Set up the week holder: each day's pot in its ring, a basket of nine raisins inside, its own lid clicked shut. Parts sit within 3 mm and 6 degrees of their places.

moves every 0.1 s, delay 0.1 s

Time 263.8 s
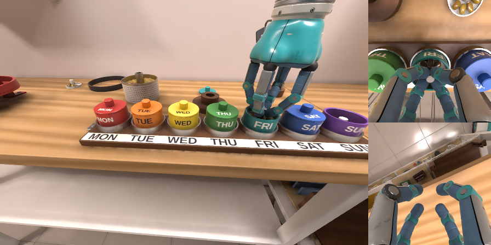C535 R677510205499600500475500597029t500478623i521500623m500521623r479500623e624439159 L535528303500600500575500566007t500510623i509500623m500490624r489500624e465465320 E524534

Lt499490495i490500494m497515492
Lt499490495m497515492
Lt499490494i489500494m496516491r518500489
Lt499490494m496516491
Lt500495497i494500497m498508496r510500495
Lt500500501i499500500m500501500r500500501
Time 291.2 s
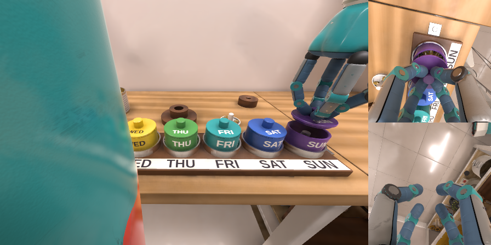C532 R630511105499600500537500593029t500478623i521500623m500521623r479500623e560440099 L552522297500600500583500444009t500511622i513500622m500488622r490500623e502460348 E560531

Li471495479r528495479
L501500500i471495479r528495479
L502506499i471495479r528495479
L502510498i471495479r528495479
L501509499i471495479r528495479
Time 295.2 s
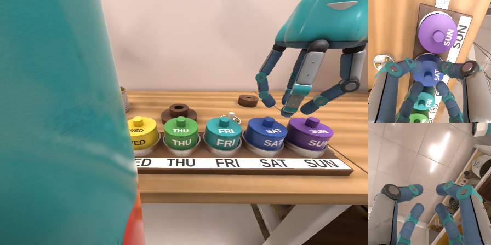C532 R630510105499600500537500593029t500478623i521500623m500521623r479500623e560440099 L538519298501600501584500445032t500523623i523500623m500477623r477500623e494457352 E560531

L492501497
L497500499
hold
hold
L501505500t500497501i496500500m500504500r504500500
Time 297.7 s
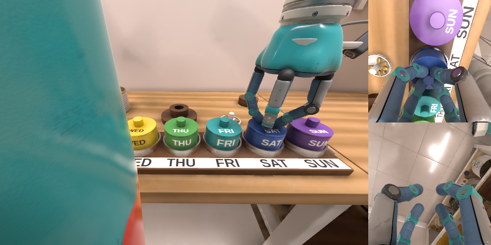C532 R630510105499600500537500593029t500478623i521500623m500521623r479500623e560440099 L535526297500600500578500437010t500510622i512500623m500487623r489500623e492461354 E560531

L500498500t500502500i502500500m500498500r498500500
Lt500503500i503500500m500497500r497500500
L500497500t500504499i503500499m500497499r496500499
L499492500t500512500i511500500m500488500r486500500
L499485499t500520501i519500500m500481500r480500500
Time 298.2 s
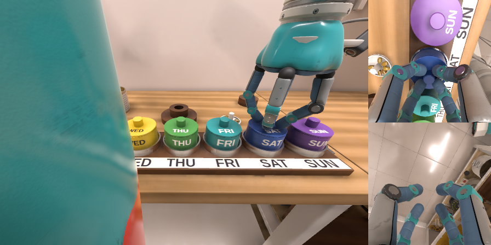C532 R630510105499600500537500593029t500478623i521500623m500521623r479500623e560440099 L535526297500600500578500437019t500515622i516500623m500483623r484500623e492461354 E560531

L499473499t500519500i519500500m500482500r481500500
L500462499t500512500i514500500m500488500
L500455500
L499455501r497500500e493473497
L499460500t500501500
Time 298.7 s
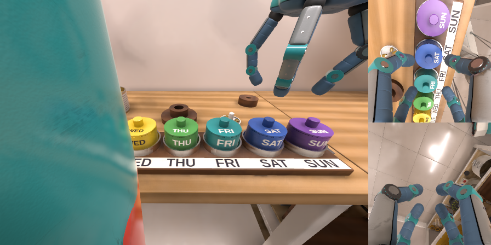C532 R630510105499600500537500593029t500478623i521500623m500521623r479500623e560440099 L535508297501600500578500437058t500536623i536500623m500464623r464500623e490453353 E560531

L499467500
L499479500
L500488500
hold
hold
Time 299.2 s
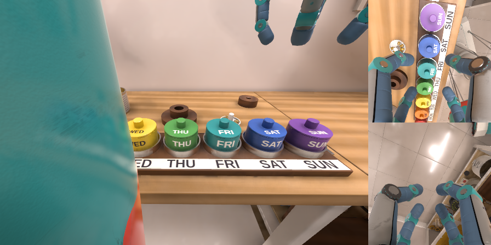C532 R630511105499600500537500593029t500478623i521500623m500521623r479500623e560440099 L535497297500600500578500437059t500537623i537500623m500464623r463500623e488445352 E560531

hold
hold
hold
hold
hold
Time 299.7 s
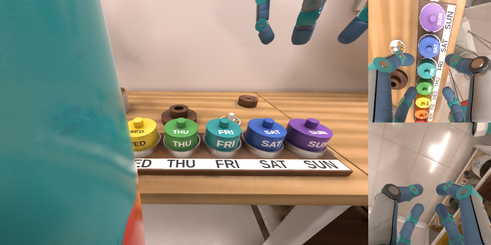C532 R630511105499600500537500593029t500478623i521500623m500521623r479500623e560440099 L535497297500600500578500437059t500537623i537500623m500464623r463500623e488445352 E560531

hold
hold
L499499500
hold
hold
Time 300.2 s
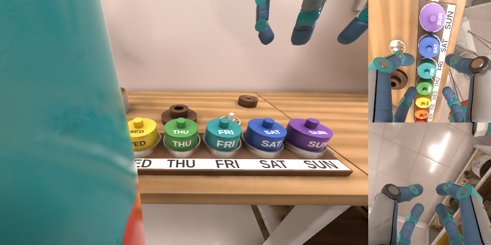C532 R630511105499600500537500593029t500478623i521500623m500521623r479500623e560440099 L535497297500600500578500437059t500537623i537500623m500464623r463500623e488445352 E560531

hold
hold
hold
hold
hold
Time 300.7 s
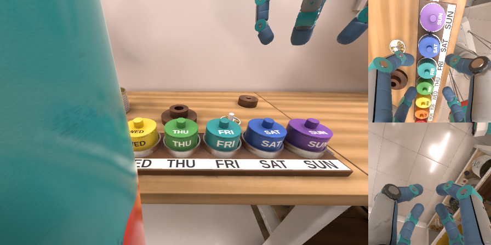C532 R630511105499600500537500593029t500478623i521500623m500521623r479500623e560440099 L535497297500600500578500437059t500537623i537500623m500464623r463500623e488445352 E560531

hold
hold
hold
hold
hold
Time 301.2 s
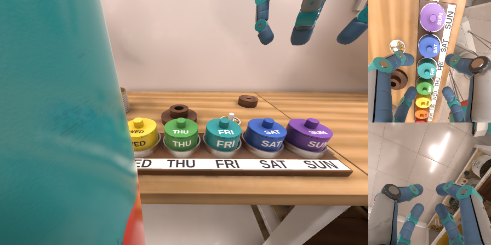C532 R630511105499600500537500593029t500478623i521500623m500521623r479500623e560440099 L535497297500600500578500437059t500537623i537500623m500464623r463500623e488445352 E560531

done
